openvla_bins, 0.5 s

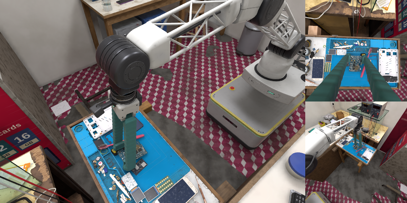R -108 198 691, -10 69 71, -52 -65 56, 64. Camera 1435, -3 -65 -76

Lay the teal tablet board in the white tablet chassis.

127 115 113 128 128 128 79
